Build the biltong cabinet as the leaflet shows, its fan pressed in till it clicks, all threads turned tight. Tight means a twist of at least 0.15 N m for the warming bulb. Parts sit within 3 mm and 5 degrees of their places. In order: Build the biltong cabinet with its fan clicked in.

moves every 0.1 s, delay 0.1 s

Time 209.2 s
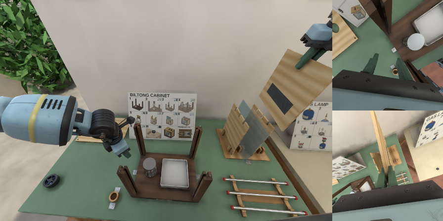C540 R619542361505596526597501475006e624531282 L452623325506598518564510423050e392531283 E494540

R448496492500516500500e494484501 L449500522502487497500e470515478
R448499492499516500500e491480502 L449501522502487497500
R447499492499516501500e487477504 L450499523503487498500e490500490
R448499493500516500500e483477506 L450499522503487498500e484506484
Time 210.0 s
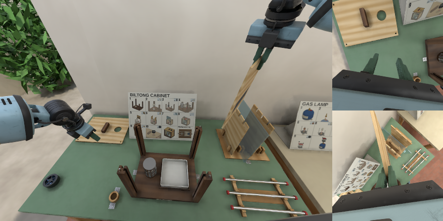C540 R574541354517597520573501432006e613514286 L409623345504596527589509455050e373539268 E494540

R448499492500516500500e465482513 L450500522503487498500
R447500492499517500500e460479511 L450502522503487497500
R447499492500517500500 L450507522503486497500
R447499491500516500500 L452515521503484498500
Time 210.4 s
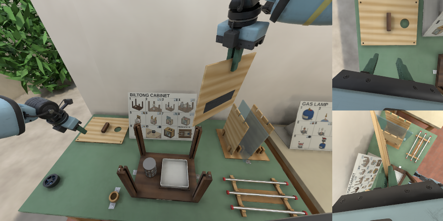C540 R551541350521597514554501416006e598506291 L386624355502595531596506473050e372543267 E494540

R448500491500516500500 L459527518504483498500
R448499492500516500500e453489506 L468536515504483497500
R448499491499516500500e450487501 L479540510503485497500
R447499490500516500500e449492501 L489538506503488498500
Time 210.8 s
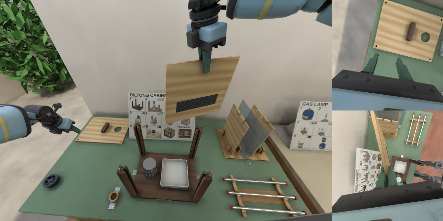C540 R528541346524597508531500405006e578501295 L370636362498594535600503498050e375552271 E494540

R448499491500516500500e448499502 L496529503502492499500
R450502491500516500500e448501499 L499521501501495500500
R460508493500514500500e458501496 L500510501501497500500
R472514495500512500500e472505499
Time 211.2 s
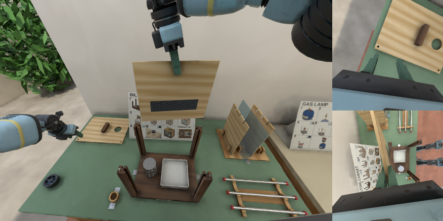C540 R506542342526597502507500400006e556499295 L368648363496593537600501509050e380561274 E494540

R486515497500510500500e486506502
R496514499500506500500
R500509500500503500500
hold
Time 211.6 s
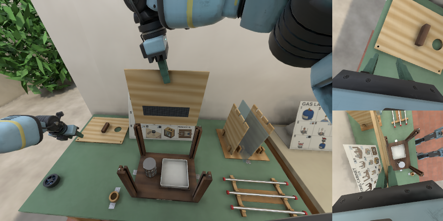C540 R501548341526597499495500400006e548502295 L368648363496593537600501510050e380561274 E494540

hold
hold
R501500500
R502501500
R503502500
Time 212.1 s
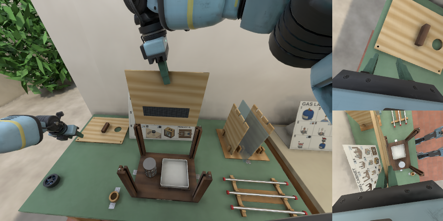C540 R501548341526597499494500400006e548502296 L368648363496593538600501510050e380561274 E494540

R504503499
R504503499
R503503499
R502504499
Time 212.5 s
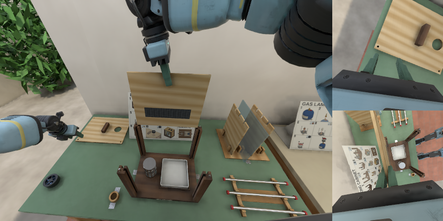C540 R502550341526597499494500400006e550502296 L368648363496593538600501510050e380561274 E494540

R501505500500501500500
R500505500
R499505500
R500504500
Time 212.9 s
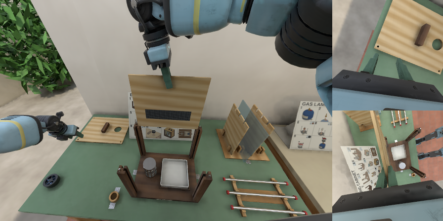C540 R503552341526597499493500400006e551502297 L368648363496593538600501510050e380561274 E494540

hold
hold
hold
R499509500
R498520500500500499500
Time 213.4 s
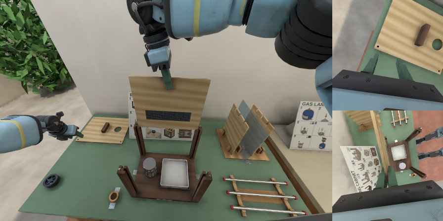C540 R503553341526597499493500400006e552503297 L368648363496593538600501510050e380561274 E494540

R498532500
R498540500
R500545500
R500546500500500500500
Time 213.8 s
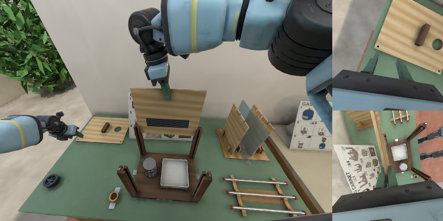C540 R502566341527596499493500400006e552507300 L368648363496593537600501510050e380561274 E494540

R500546500
R500546500
R500546500
R500545501
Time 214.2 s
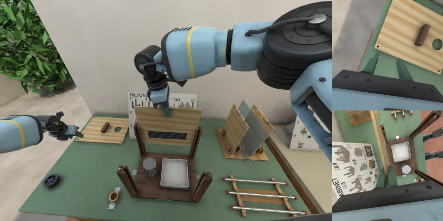C540 R502589341527596498494500400006e553518305 L368648363496593538600501510050e380561274 E494540

R500541501
R500536501
R500527501
R500519501
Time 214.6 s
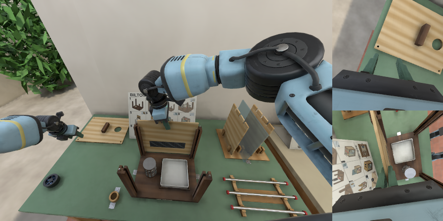C540 R502605341527596498494500400006e551525307 L368648363496593538600501510050e380561274 E494540

R500512501
R500509501
hold
hold
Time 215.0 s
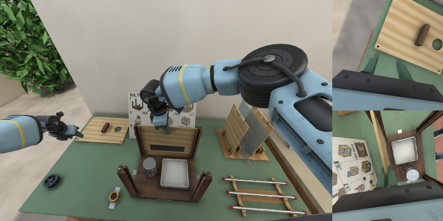C540 R502611341526596499494500400006e551528308 L368648363496593538600501510050e380561274 E494540

hold
R500500500
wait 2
L500500500
R500500501500500500516
hold
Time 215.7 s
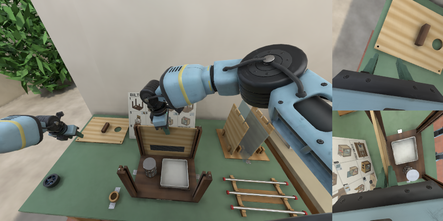C540 R502611341526596499494500400006e551528308 L368648363496593538600501510050e380561274 E494540

hold
hold
hold
hold
R500491500
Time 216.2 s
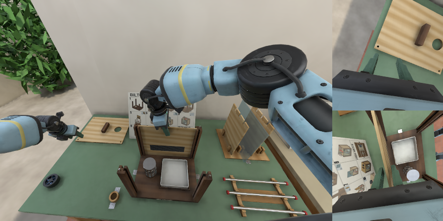C540 R502611341526596499494500400022e550528308 L368648363496593538600501510050e380561274 E494540

R500480500
R500471500
R501469500500499500506
R506470501499493500500
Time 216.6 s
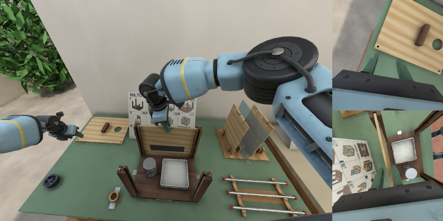C540 R502604341526596499494500400022e552524307 L368648363496593538600501510050e380561274 E494540

R512475503498486501500
R524486507498483502500
R535495510497482502500
R541501512497481502500
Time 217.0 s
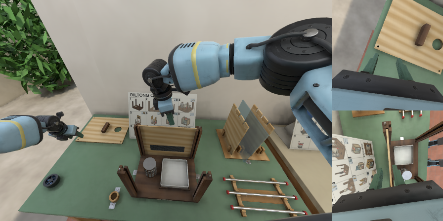C540 R508594342525597501511498401028e559518306 L368648363496593538600501510050e380561274 E494540

R541503512497481503500
R541503512497481503500
R541503512498482502500
R541503512498482502500
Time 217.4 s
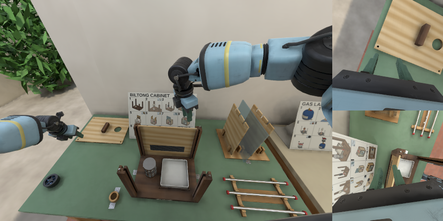C540 R525594348520598503539495408028e577519305 L368648363496593538600501510050e380561274 E494540

R542503511497481502500
R542503511497481502500e532505491
R541502512498481502500e530505490
R541502512498482502500e528506490
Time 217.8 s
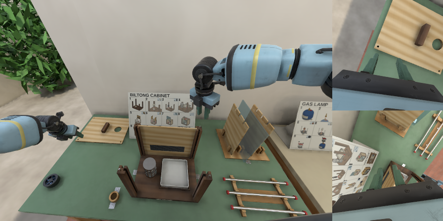C540 R543596353516599504563493423028e592522302 L368648363496593538600501510050e380561274 E494540

R541504511497482502500e526508490
R541502511497481502500
R541502512498481502500
R542503511498481502500
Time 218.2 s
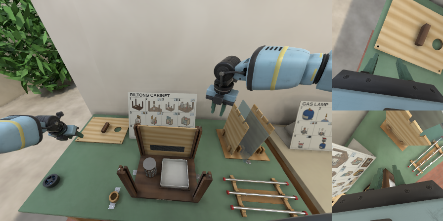C540 R561596358511599504582493444028e603525297 L368648363496593538600501510050e380561274 E494540

R542503511498481503500
R542503511497481503500
R541503510497482502500
R536503509498483502500
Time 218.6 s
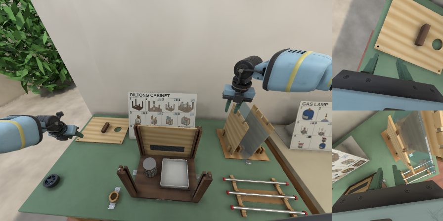C540 R579598363506600503595495470028e611530294 L368648363496593538600501510050e380561274 E494540

R530503507499485501500
R520505505499489501500
R509507502499493501500
R503505501
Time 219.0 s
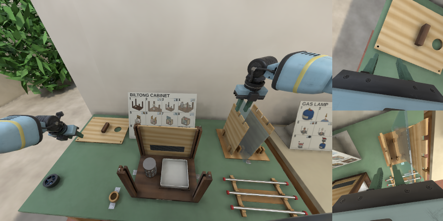C540 R592599366503600501600497491028e614534293 L368648363496593538600501510050e380561274 E494540

hold
hold
hold
R501508498
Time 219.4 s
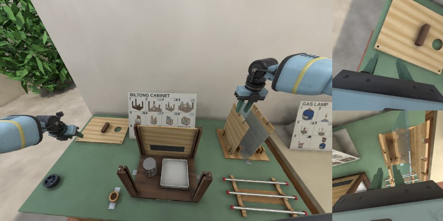C540 R593601366503600501600497494028e614534293 L368648363496593538600501510050e380561274 E494540

R502516497e501503500
R502523498
R500523500500499500500
R501522500
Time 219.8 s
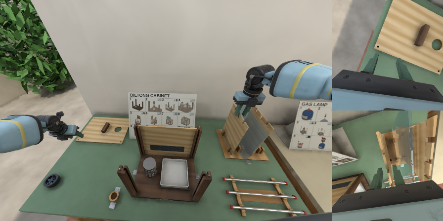C540 R593608366503600500600497494028e614536293 L368648363496593538600501510050e380561275 E494540

R501515501
R500508500
hold
hold
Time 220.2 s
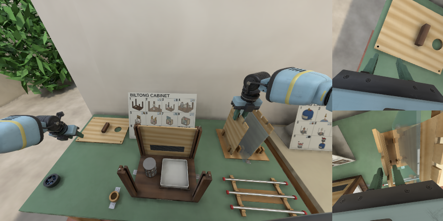C540 R594614366503600500600497495028e614540294 L368648363496593538600501510050e380562275 E494540

R500500500500500500472
R500501500
hold
hold
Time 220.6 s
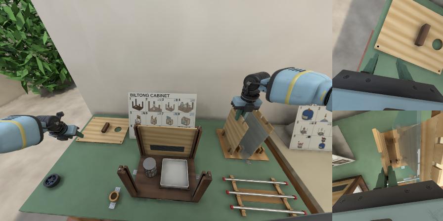C540 R594614366503600500600497495006e614540294 L368648363496593538600501510050e380562275 E494540

hold
hold
R500491500
R500481500
R499472500
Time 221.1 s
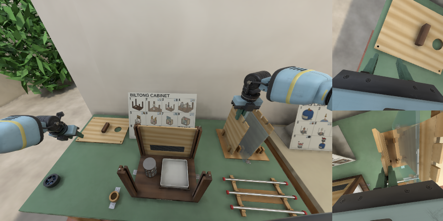C540 R593612366503600500600497495006e614539294 L368648363496593537600501510050e380562274 E494540

R498468499
R495462497
R490459493
R480460485e503478492
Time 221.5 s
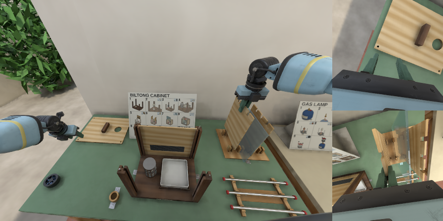C540 R592597365503600500600497494006e615534292 L368648363496593538600501510050e380561275 E494540

R471464478e504477489
R467467475
R466467475500500501500
R466468475
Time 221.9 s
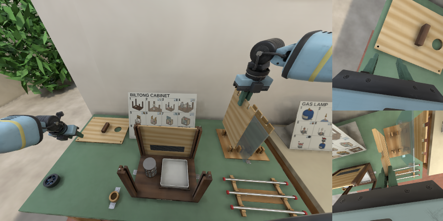C540 R580581355503600501600497494006e616524288 L368648363496593538600501510050e380561274 E494540

R465468474
R465468474
R465468474
R465468474
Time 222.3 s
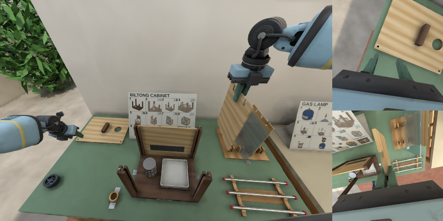C540 R565567344503600501600497494006e615518285 L368648363496593538600501510050e380561274 E494540

R466468474e488478497
R466467474
R466468474500500501500
R466469474
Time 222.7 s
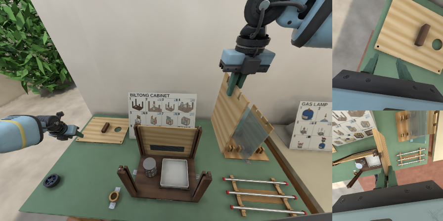C540 R550554332503600501600497494006e610509285 L368648363496593538600501510050e380561275 E494540

R465470474
R462476472
R459485471e477481499
R455494478e471483503
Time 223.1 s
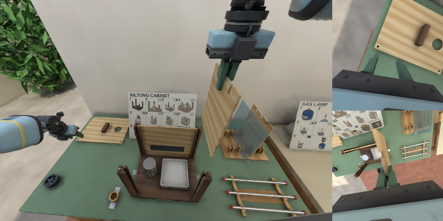C540 R532542319502600501600498494006e600498284 L368648363496593538600501510050e380561274 E494540

R451499487e463487509
R448501496499499501500e458491512
R447502502e454494512
R447502504
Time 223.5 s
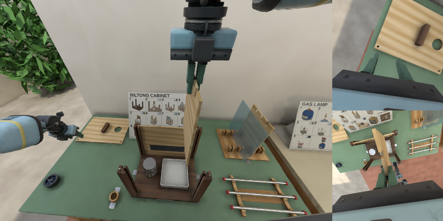C540 R513542316502600500600498494006e587494287 L368648363496593537600501510050e380561274 E494540

R447501504
R447502503
R447502503
R448502504
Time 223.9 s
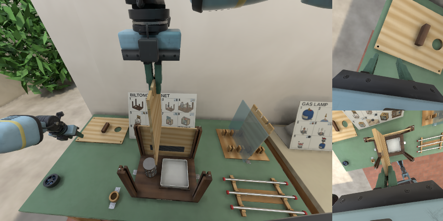C540 R490543317502600500600498495006e565494292 L368648363496593538600501510050e380561274 E494540

R449502504
R455505503
R464508503
R479511502
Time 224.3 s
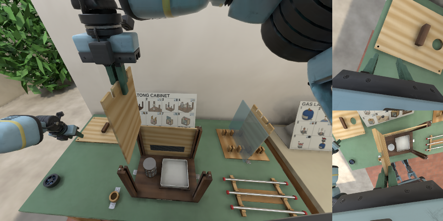C540 R469545318502600500600498495006e542498292 L368648363496593538600501510050e380561274 E494540

R492513502
R499508501
hold
hold
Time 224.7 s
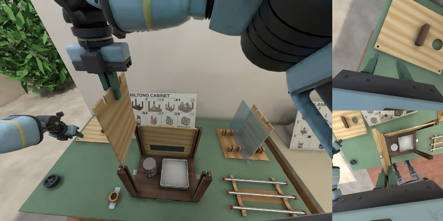C540 R465549319501600500600499495006e536501292 L368648363496593538600501510050e380561274 E494540

hold
R500501500500501501500
R500503501
R500504501500501500500
R499504501
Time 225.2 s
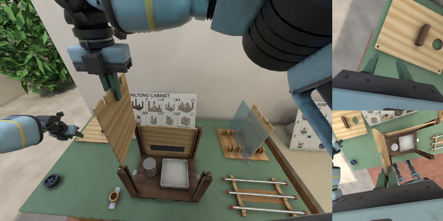C540 R465550319501600500600499494006e537502292 L368648363496593538600501510050e380561274 E494540

R499505500500501500500
R500505500
R501504500
R501504500
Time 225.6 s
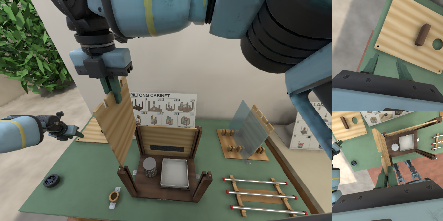C540 R465552319501600500600499493006e537502293 L368648363496593538600501510050e380561274 E494540

R500505500
R500499500
R499499499
hold
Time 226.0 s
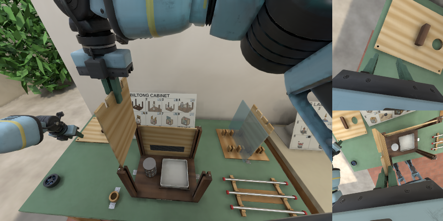C540 R465552319500600500600500492006e537503293 L368648363496593537600501510050e380561274 E494540

hold
hold
hold
R501498500
R502497500
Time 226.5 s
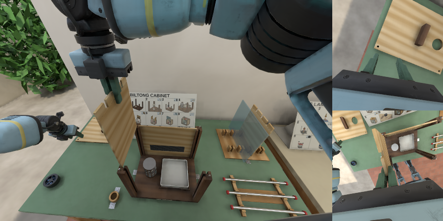C540 R465552319501600500600499493006e537502293 L368648363496593538600501510050e380561274 E494540

R502497500500499500500
hold
hold
L500500500
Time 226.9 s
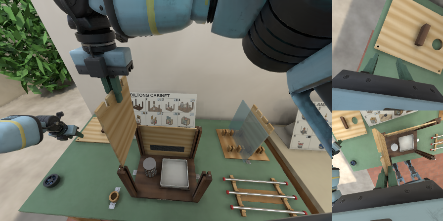C540 R465551319501600500600499493006e538502293 L368648363496593538600501510050e380561274 E494540

R500500500
R500502500
R500504500
R500505501
R500504501
